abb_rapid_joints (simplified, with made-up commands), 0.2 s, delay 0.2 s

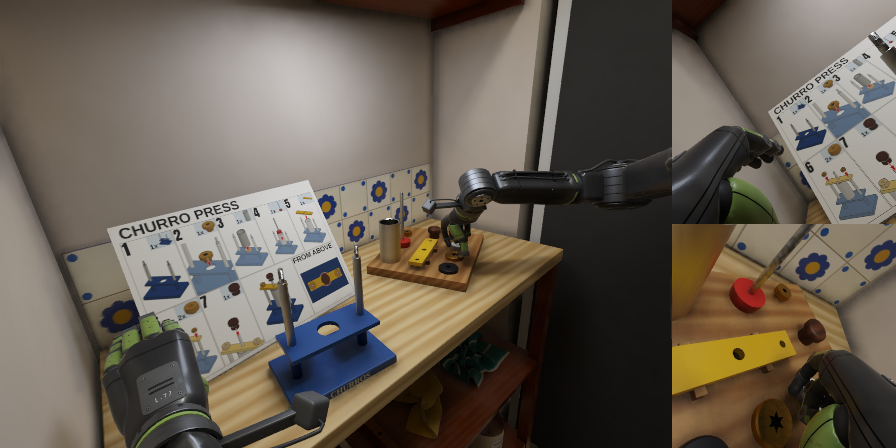R joints 44 59 -51 113 31 -97 80, 469 -363 43, -7 -8 -99, 75 -66 0, 36, tips 16 12 111, 15 82 113, 6 44 74, -10 40 66, -21 39 60. L joints -1 15 23 120 54 -43 -30, 511 317 132, 76 -14 -64, -63 11 -77, 96, tips 15 12 123, 21 -106 124, 4 -106 125, -13 -107 122, -28 -104 102. Torso joints 398. Base. Camera 143 383 407, 68 -66 -32, -72 -69 -9
T_ROB_R: MoveAbsJ [44.2,58.9,-51.5,112.5,31.1,-96.8,79.7], v10, fine, tool0;
T_ROB_R: g_MoveTo 35.9;
T_ROB_R: Set_thumb [15.5,11.9,111.4];
T_ROB_R: Set_index [15.0,81.9,112.6];
T_ROB_R: Set_middle [6.0,43.6,74.5];
T_ROB_R: Set_ring [-10.0,40.3,66.1];
T_ROB_R: Set_little [-21.4,39.0,59.7];
T_ROB_L: MoveAbsJ [-0.9,14.6,22.5,119.9,53.6,-42.9,-29.9], v10, fine, tool0;
T_ROB_L: g_MoveTo 96.0;
T_ROB_L: Set_thumb [15.1,12.0,123.1];
T_ROB_L: Set_index [21.1,-105.7,124.2];
T_ROB_L: Set_middle [4.0,-106.2,125.3];
T_ROB_L: Set_ring [-12.5,-106.9,121.6];
T_ROB_L: Set_little [-28.1,-104.4,102.2];
Set_torso [397.8];
Set_base [0.0,0.0,0.0];

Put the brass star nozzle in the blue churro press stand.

T_ROB_R: MoveAbsJ [42.3,58.6,-52.1,112.1,29.2,-94.9,81.0], v40, fine, tool0;
T_ROB_R: g_MoveTo 35.7;
T_ROB_R: Set_thumb [15.5,11.7,111.4];
T_ROB_R: Set_index [15.2,81.8,112.4];
T_ROB_R: Set_middle [6.0,44.1,74.3];
T_ROB_R: Set_ring [-10.0,40.6,66.0];
T_ROB_R: Set_little [-21.1,39.3,59.7];
Set_base [0.0,-0.1,0.0];
